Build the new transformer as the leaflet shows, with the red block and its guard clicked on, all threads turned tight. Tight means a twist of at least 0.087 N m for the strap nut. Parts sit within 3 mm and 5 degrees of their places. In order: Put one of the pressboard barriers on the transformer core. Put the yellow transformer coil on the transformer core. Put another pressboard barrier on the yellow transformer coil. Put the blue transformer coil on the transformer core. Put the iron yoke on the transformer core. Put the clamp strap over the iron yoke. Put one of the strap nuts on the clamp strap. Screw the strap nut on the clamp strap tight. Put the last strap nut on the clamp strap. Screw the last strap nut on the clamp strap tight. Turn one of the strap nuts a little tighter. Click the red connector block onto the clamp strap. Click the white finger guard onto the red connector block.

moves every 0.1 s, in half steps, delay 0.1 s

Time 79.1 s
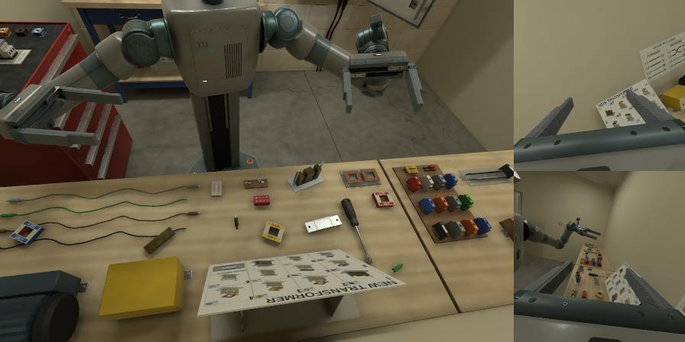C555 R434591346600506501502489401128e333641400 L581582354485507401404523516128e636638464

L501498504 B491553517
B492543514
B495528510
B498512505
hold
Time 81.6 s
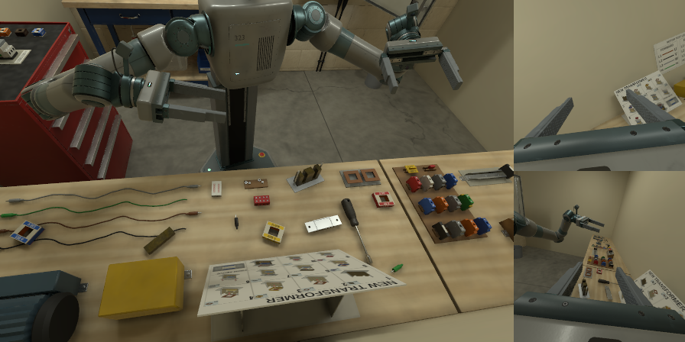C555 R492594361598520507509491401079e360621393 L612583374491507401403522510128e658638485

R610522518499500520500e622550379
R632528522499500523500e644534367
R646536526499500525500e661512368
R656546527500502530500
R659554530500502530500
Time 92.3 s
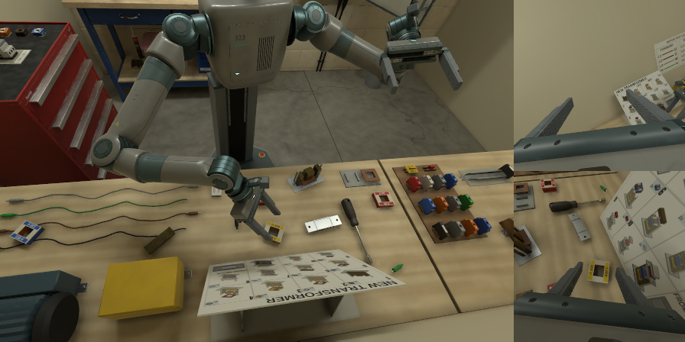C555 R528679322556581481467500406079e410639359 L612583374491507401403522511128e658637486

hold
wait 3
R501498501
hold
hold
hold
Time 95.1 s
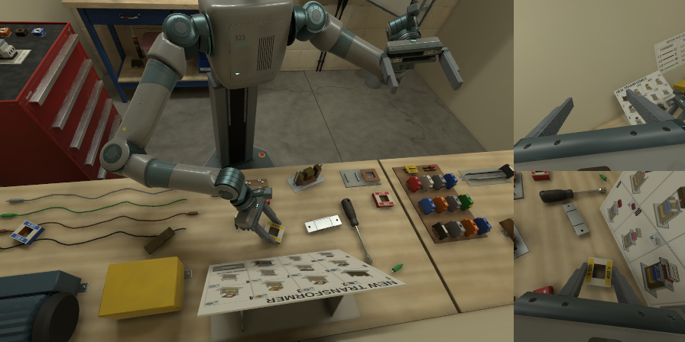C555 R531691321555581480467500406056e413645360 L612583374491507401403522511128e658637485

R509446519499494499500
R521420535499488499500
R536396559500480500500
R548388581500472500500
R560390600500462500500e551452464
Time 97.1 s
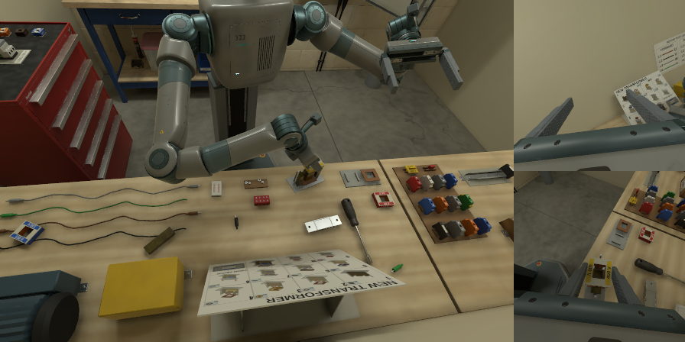C555 R565666378553581525543500410056e449637350 L612583374491507401403522511128e658637485

R497522500
R497544500503498500500
R497554500
R497546500
R497544500
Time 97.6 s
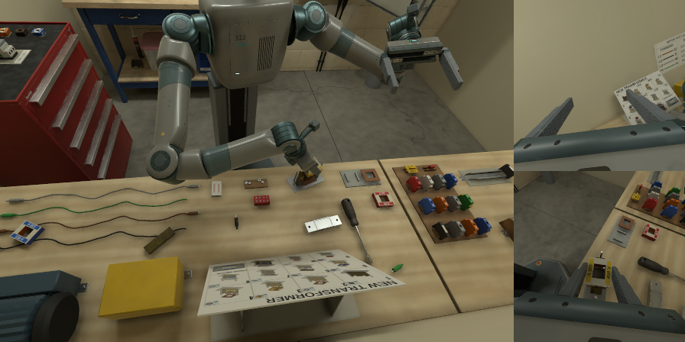C555 R566672378553581527544501410056e449640352 L612583374491507401403522511128e658637486

R497546500
R497556503
R499554501
R499540501
R499526501
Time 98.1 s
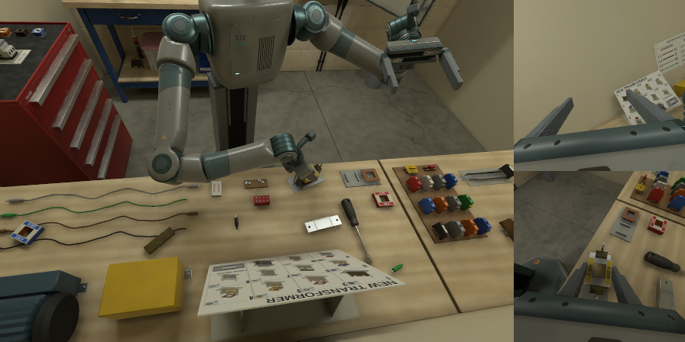C555 R565683377553581527544501410056e447646354 L612583374491507401403522511128e658637486

hold
hold
hold
R497498503499500499500
hold
hold
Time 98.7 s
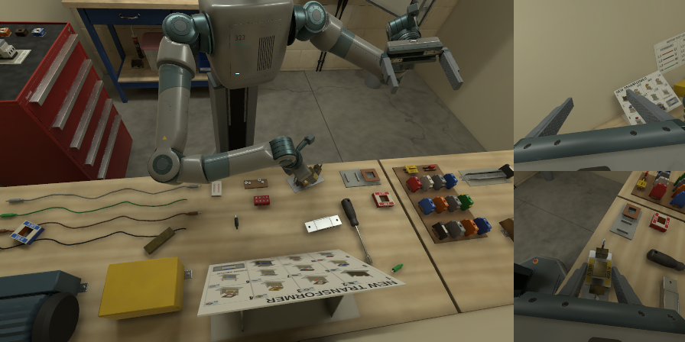C555 R565685377553581526544501410056e447648355 L612583374491507401403522511128e658637486

hold
R499498501500500500515
hold
hold
hold
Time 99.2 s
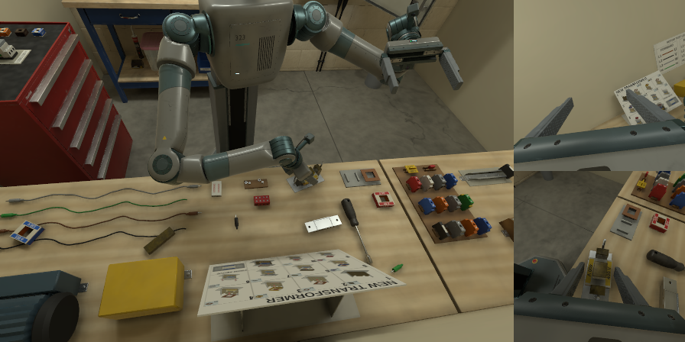C555 R566685378553581526544500410071e447648355 L612583374491507401403522511128e658637486

R494492500
R493482498
R485460495
R479434492
R481414491500502500500
R493404493
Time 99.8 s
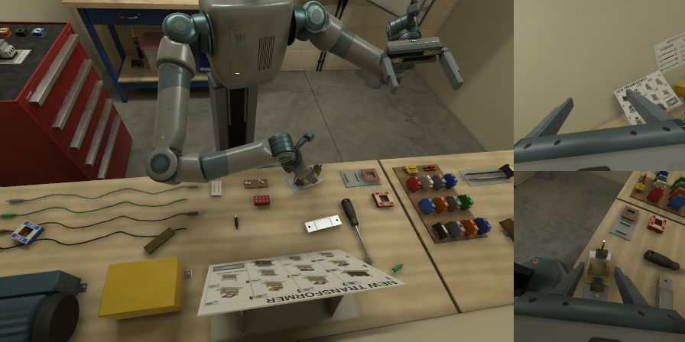C555 R564680377553581526544500410071e446645354 L612583374491507401403522511128e658637486

R526412498501506499500
R571426506501510499500
R611448514501514499508
R641468517500520497500
R655488520500522497500
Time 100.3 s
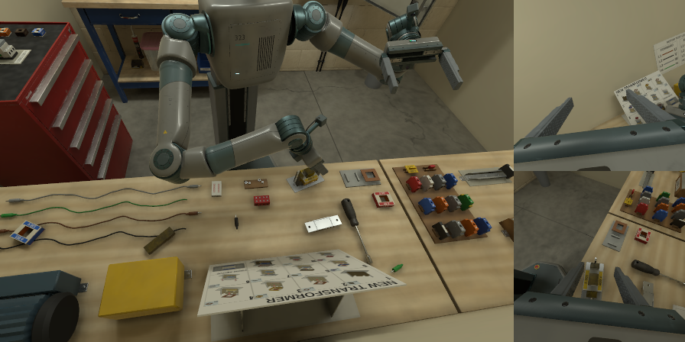C555 R572664376554580524540501408080e455636350 L612583374491507401403522510128e658637486

R659502522500524494500
R659518522500524494500
R656532522500524494500
R649548520499522496500
R639560518499520496500
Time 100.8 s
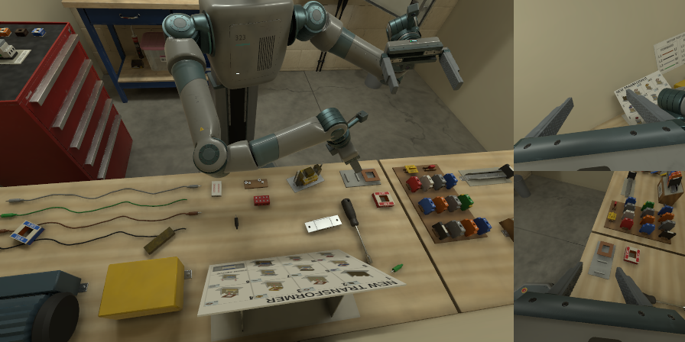C555 R604665380559579516525501403079e484636357 L612583374491507401403522510128e658637485

R615562516499518496500
R584552512
R551536508497508497500
R524520502
hold
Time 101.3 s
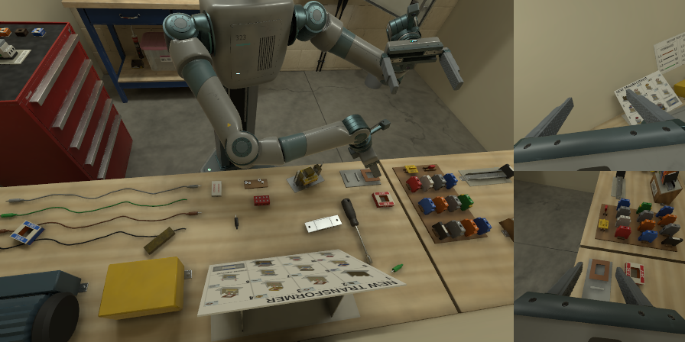C555 R626676383561578510515501401079e502639367 L613583374491507401403522510128e658637485

hold
hold
hold
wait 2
R494498500
hold
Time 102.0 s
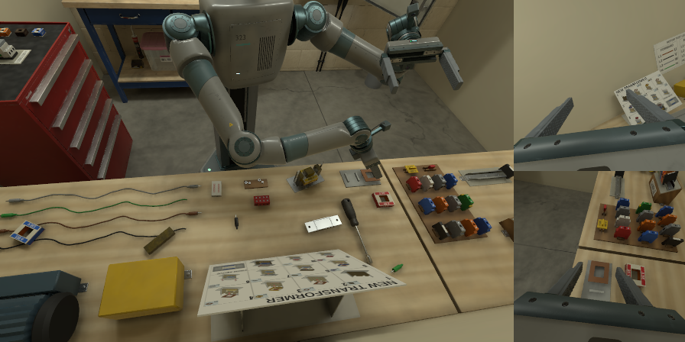C555 R628677383562578508514500401079e503640368 L612583374491507401403522511128e658637485

hold
hold
hold
R500506500
R506516500
R511534500501502499500
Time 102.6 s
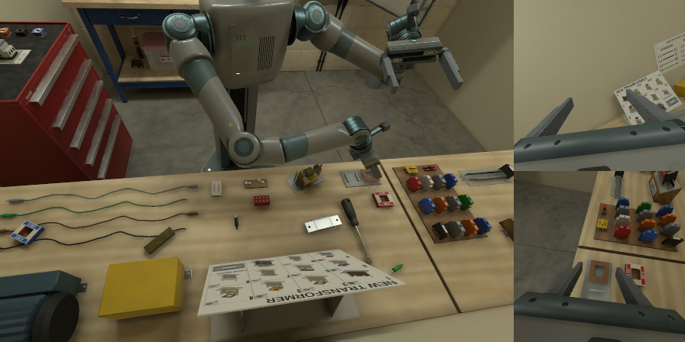C555 R628678383562578508514500401079e502640368 L612583374491507401403522511128e658637485

R517546501
R517550501
R515544502
R510530502
R504516502
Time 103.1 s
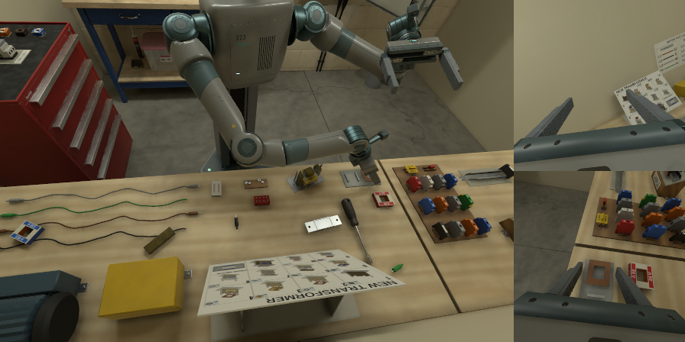C555 R631687383562578509513501401079e504644371 L612583374491507401403522510128e658637485

hold
hold
hold
R499498501500500500473
hold
hold
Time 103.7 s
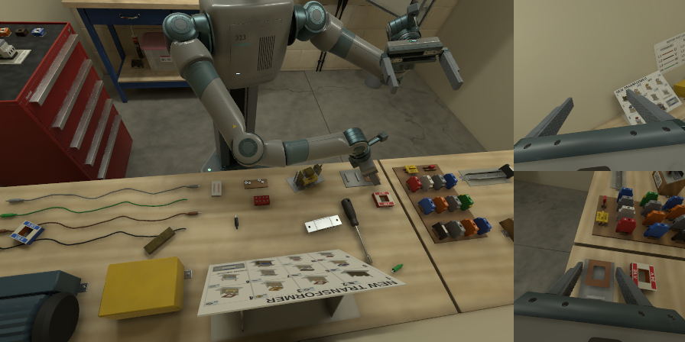C555 R632689383562578508513500401078e505644372 L612583374491507401403522511128e658637485

hold
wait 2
R496486501
R490474501
R475448499500498500500
R453426497500494500500
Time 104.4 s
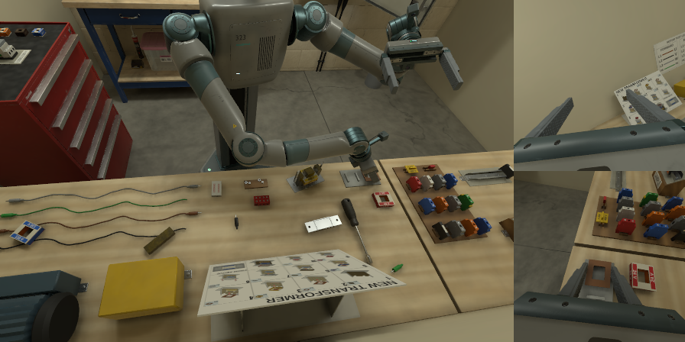C555 R632687383562578508513500401056e505644372 L612583374491507401403522511128e658637485

R427406494500490500500
R401398493500486500500
R379404492500484500500
R364414492500480500500
R353432491501478501500
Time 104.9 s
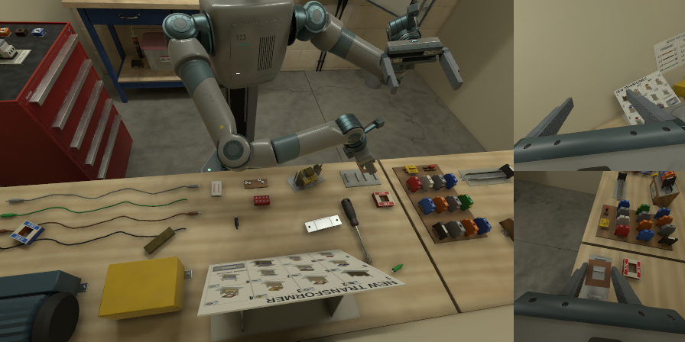C555 R617670381562578512519500402056e493638362 L612583374491507401403522511128e658637485

R347448491501476501500
R342470491501476501500
R339490491501476501500
R345514491501476501500
R359532492501478501500
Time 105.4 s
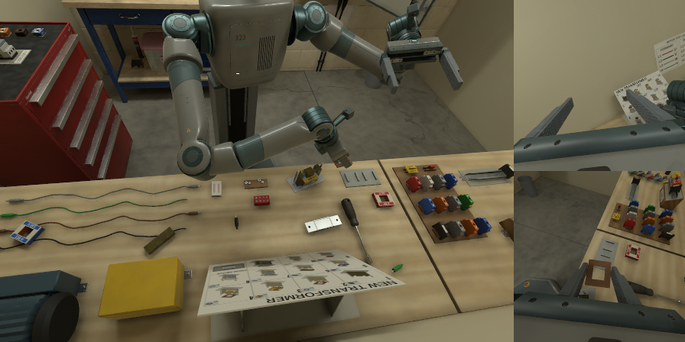C555 R587661379560578521533499406056e468635352 L612583374491507401403522511128e658637485

R388538494501484501500
R421534497501490501500
R456522500
hold
R491504502500498500500
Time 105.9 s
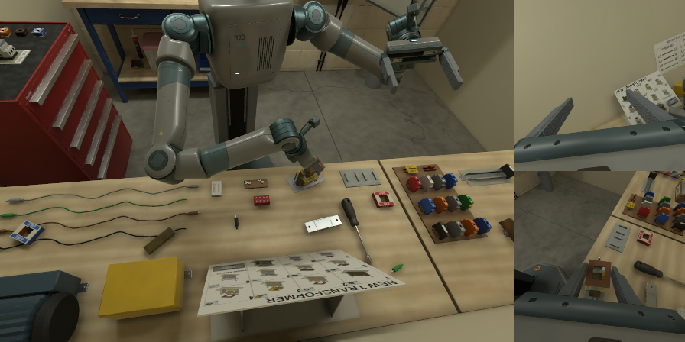C555 R566667378557578527543500410056e448639351 L612583374491507401403522511128e658637486

R496500501
hold
hold
R497522500
R497546500497500500500
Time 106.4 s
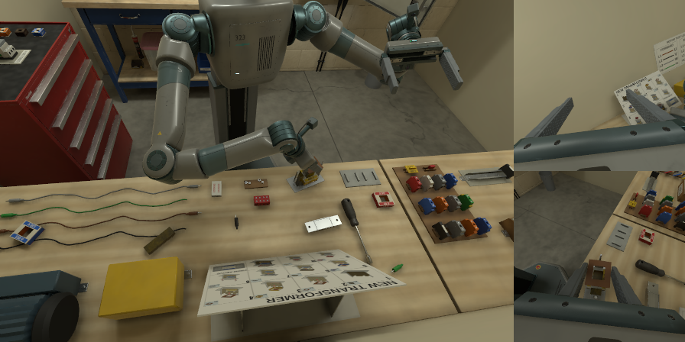C555 R566668378556578528544500410056e447640352 L612583374491507401403522511128e658637486

R497556500
R497548500
R497542500
R496540501
R497534503
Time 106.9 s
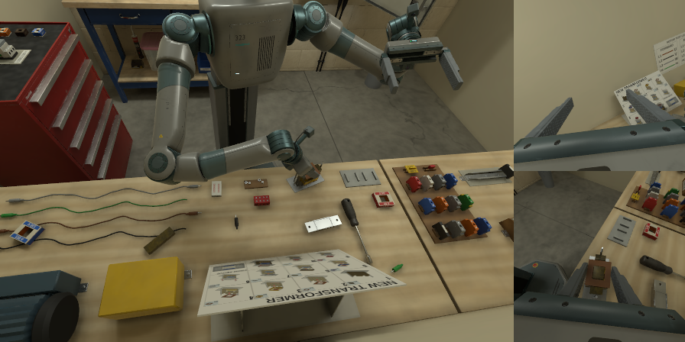C555 R566677377556578527544499410056e445645354 L612583374491507401403522511128e658637486

R497522500
R497510500
hold
hold
R497500503500500500515
hold
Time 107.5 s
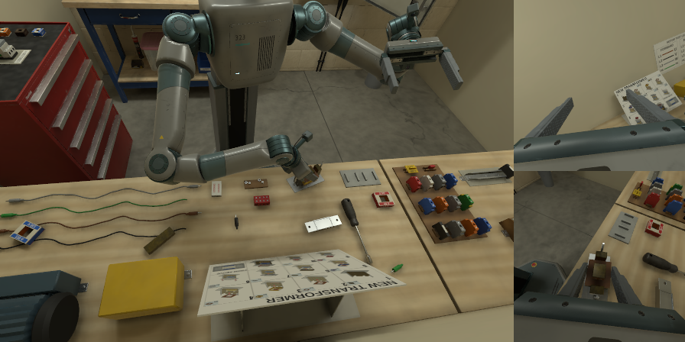C555 R566681377557578527544499410056e445647355 L612583374491507401403522511128e658637486

hold
R499498501
R497496500
R494486500
R489470497
R479444492500502500500
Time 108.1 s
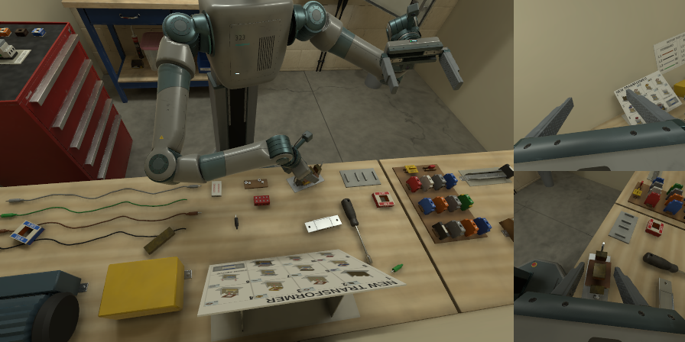C555 R565681377556578527544500410071e445647355 L612583374491507401403522511128e658637486

R467424482500504500500
R448420461500512500500
R427430442500520500500
R406450418500534500500
R386466401500544500508
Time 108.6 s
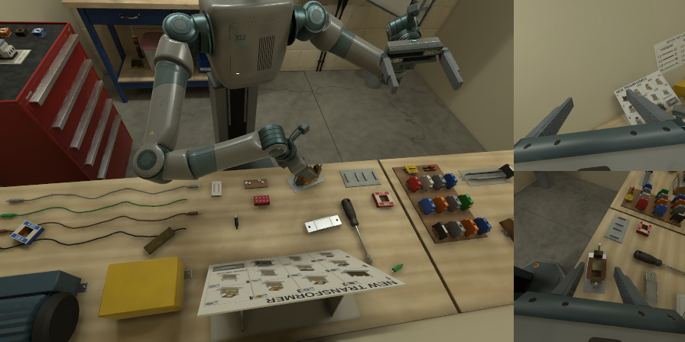C555 R558669372558578524539499408071e438640352 L612583374491507401403522511128e658637486

R374480390500554500500
R366486387500562500500
R361488388500566500500
R357488392500570500500
R353492397500574500500
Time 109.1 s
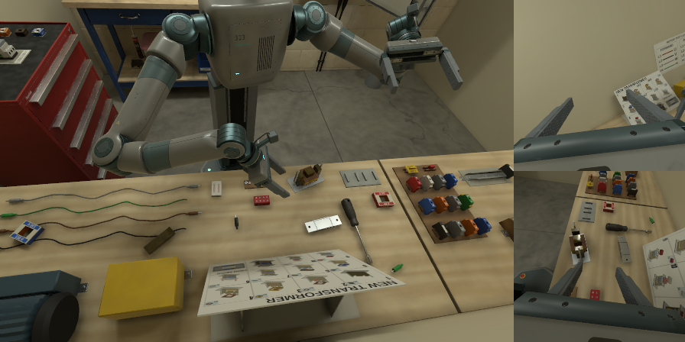C555 R534664350562578501502500400079e411635357 L612583374491507401403522511128e658637486

R348492401500578500500
R347494405500580500500e393468555
R344494410500582500500e406466554
R343494416499584501500e416464550
R342496423500584503500e432472547
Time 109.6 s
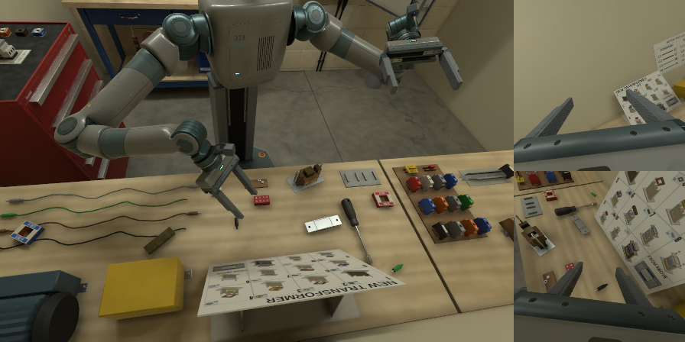C555 R503663330554578469450500413079e386629368 L612583374491507401403522511128e658637485

R341498429501584501500e442476543
R341498434500584500500e452478539
R340500439500586500500
R339500444499586501500
R341502451500586500500
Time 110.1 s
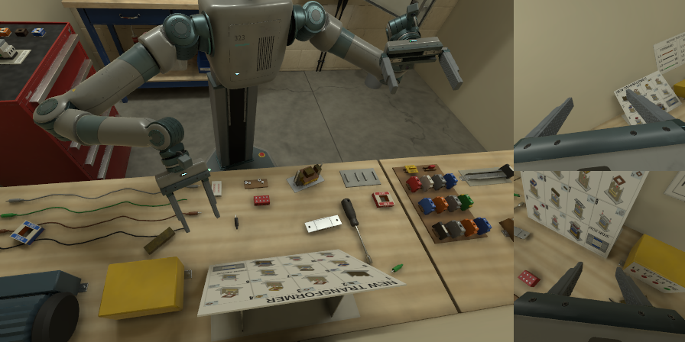C555 R472662315528579445410501455079e373624378 L612583374491507401403522511128e658637485

R340504457501586501500
R340504463501586501500
R340506468501584501500
R340508474500584503500e494494505
R339510480500586503500e494492503
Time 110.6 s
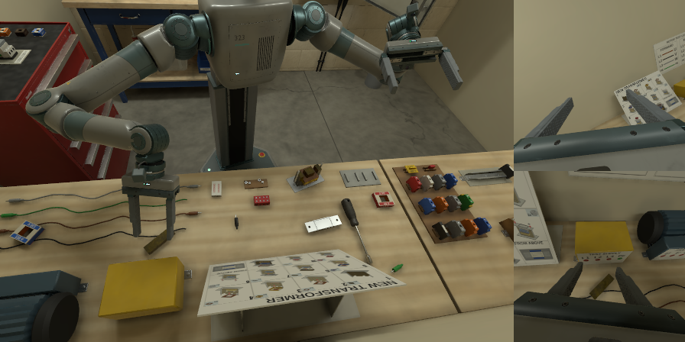C555 R439663305492579439401501514079e368621382 L612583374491507401403522511128e658637485

R339510485500586503500e500498500
R340512489500586500500e499500501
R340514495500584500500
R340516501500584500500
R338518508501584501500
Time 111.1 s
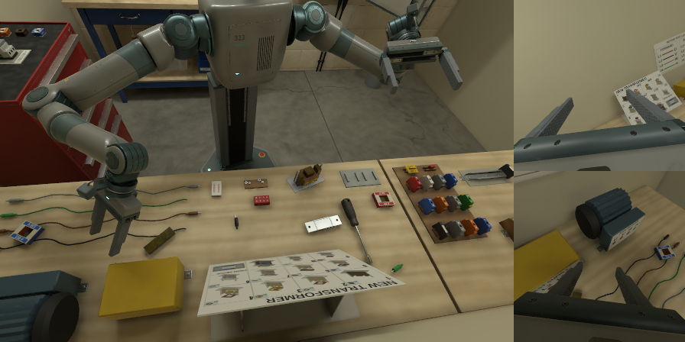C555 R407666302459579454426501567079e366620384 L612583374491507401403522511128e658637485

R338520513501586501500
R338524519501584501500
R339528526500584500500
R339532535500580500500
R338534543500578500500
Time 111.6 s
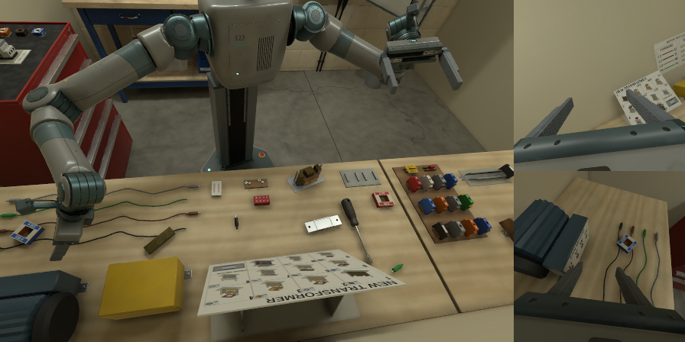C555 R374670303441580486476500597079e366620384 L612583374491507401403522511128e658637485

R344538549500572503500
R355540552500564503500
R386534545499550501500
R419524536500534500500
R455512522500520500500
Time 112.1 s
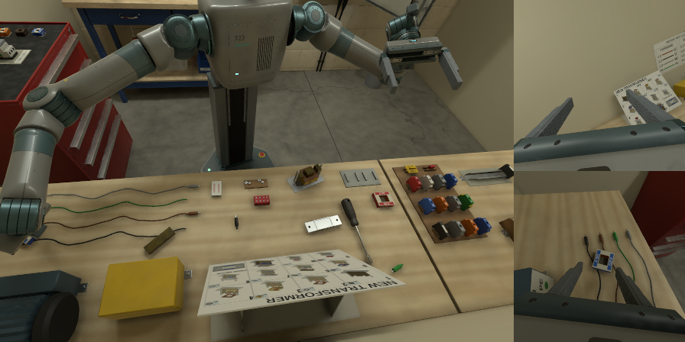C555 R343678312441579516525500597079e365621385 L612582374491507401403522511128e658637485

hold
R496500504
hold
hold
hold
hold
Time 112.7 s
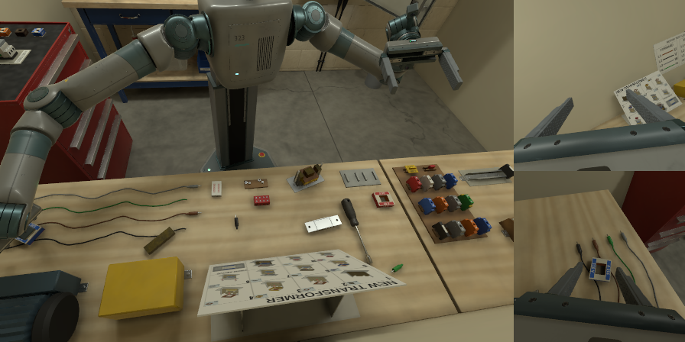C555 R337680315443579521534500594079e365621385 L612582374491507401403522511128e658637485

R503498503
R504496504
hold
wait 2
R498506507
R494516511
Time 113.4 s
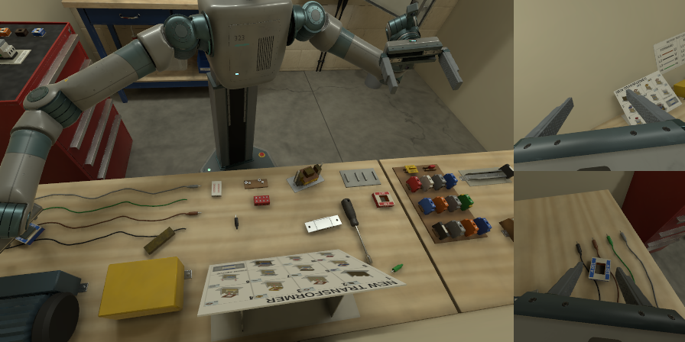C555 R338680315443579521534500594079e365621385 L612582374491507401403522511128e658637485

R487530515
R482540516
R484544515
R485540511499500499500
R491528508
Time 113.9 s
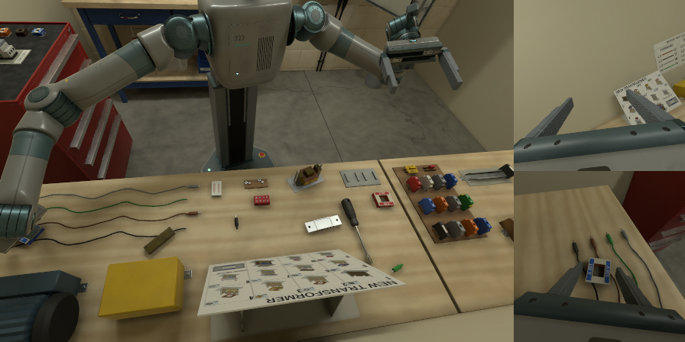C555 R335687317443579521534500594079e364622387 L612582374491507401403522511128e658637485

R494516505
R498506504
hold
hold
R501498501500500500471
hold
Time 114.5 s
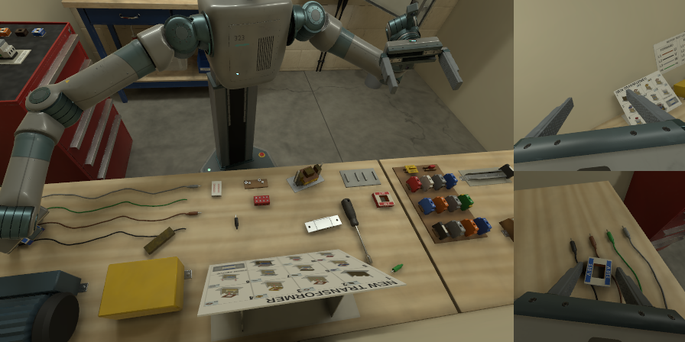C555 R334690318443580521534500594079e364623388 L612582374491507401403522511128e658637485

hold
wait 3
R504486502
R511474498500496500500
R536452489500486500500
R565434478499474501500
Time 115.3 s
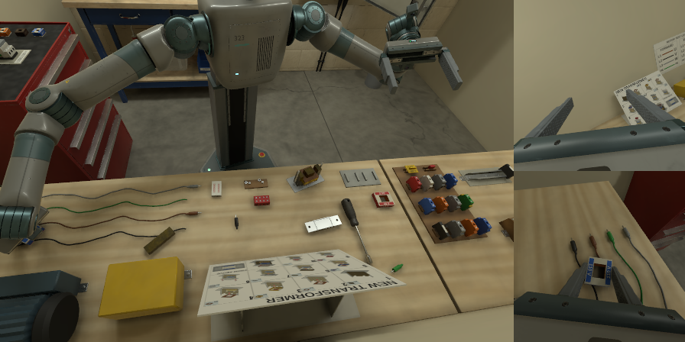C555 R334690317443580520533500594056e364623388 L612583373491507401403522511128e658638485

R600422467499460501500
R628420458500448500500
R646424458500438500500
R657430461500430500500
R663436470500424500500
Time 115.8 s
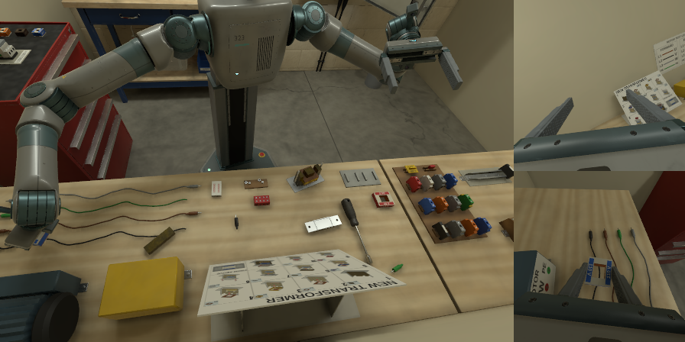C555 R354676310439580503506500600056e363620387 L612583374491507401403522510128e658637485

R666442477500420500500
R669448483501418499500
R673454487500416500500
R673458493500414500500e512496483
R671464500500414500500
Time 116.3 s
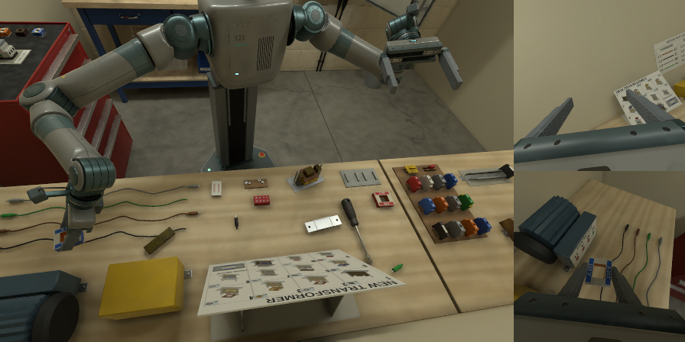C555 R387665305446579471453500588056e364619386 L612582374491507401403522510128e658637485

R671468505501412499500
R672472512501412499500
R672476518501412499500
R672478524499414499500
R670480528499414499500
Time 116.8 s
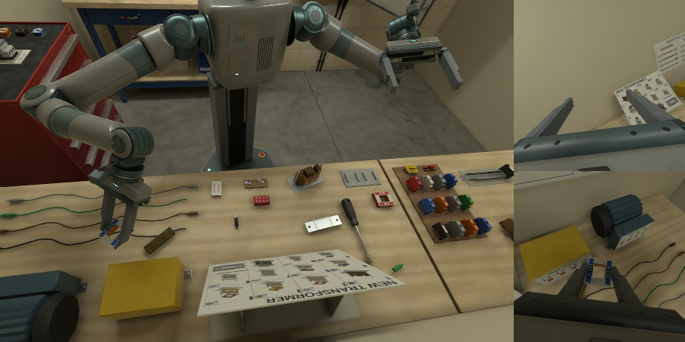C555 R421659306472579446411500545056e367619383 L612583374491507401403522510128e658638485

R670482534499412499500
R671486541500412500500
R669488545500412500500e532514470
R672492551501412499500e541516465
R671492555500412497500e545516464
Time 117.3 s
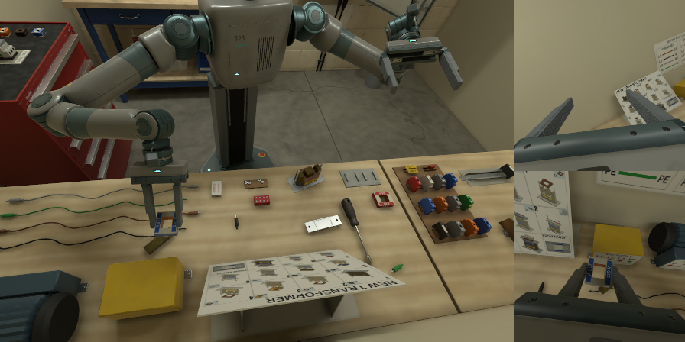C555 R455656312508579440401499486056e371622378 L612583374491507401403522510128e658638485

R672494562500412497500
R670496569500412497500
R670500575499412499500
R668502579499414499500
R668504584500414497500
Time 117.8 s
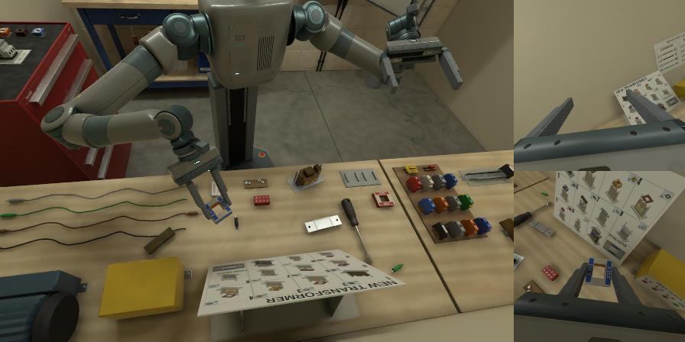C555 R489656325541580455427500432056e382626370 L612583374491507401403522510128e658637485

R665504590501416499500e604528442
R660508597501418499500e614526444
R656510601499420499500e622526447
R652514605499424499500e632528451
R649516608499428499500
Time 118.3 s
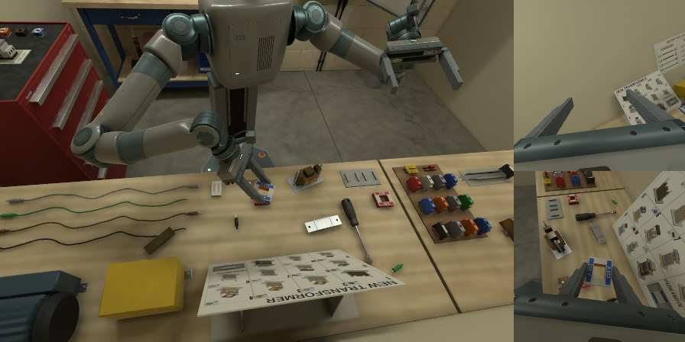C555 R523658342559580486477500403056e403632359 L612583374491507401403522510128e658637485

R641518612501432499500
R636518614501436499500
R629520615500442500500
R617522612499448499500
R594518593499460499500
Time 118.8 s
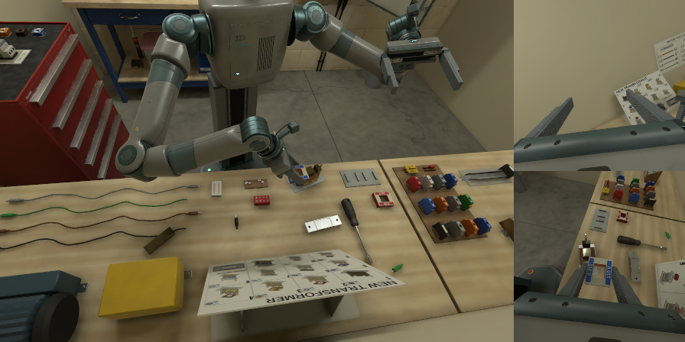C555 R552662364559580515524500403056e433638352 L612583374491507401403522510128e658637485

R565512568500470497500
R535504538
hold
R501498507500498500500
hold
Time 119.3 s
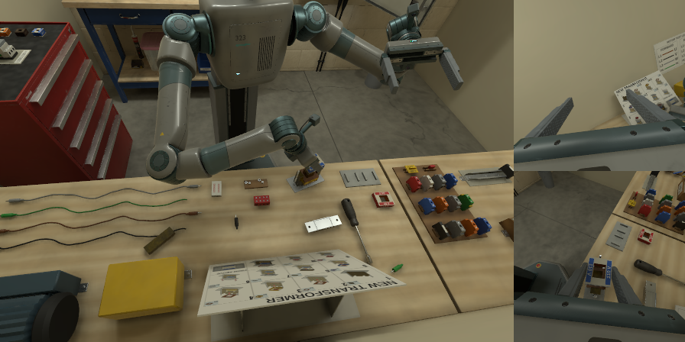C555 R566665378555579526543500410056e449640352 L612583374491507401403522510128e658637485

hold
hold
hold
hold
R493498498
hold
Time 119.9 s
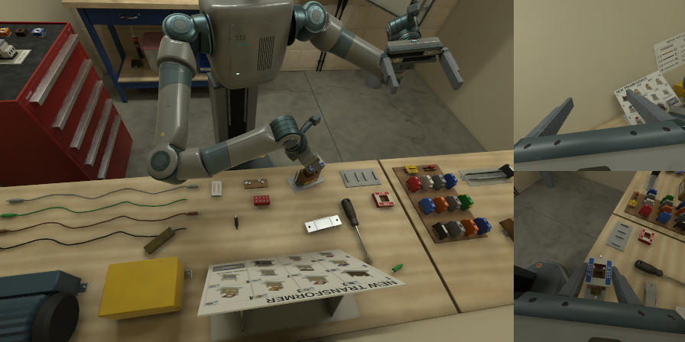C555 R566665378555580526544500410056e449640352 L612583374491507401403522511128e658637485

hold
hold
hold
R497522500
R497544500
R496554501
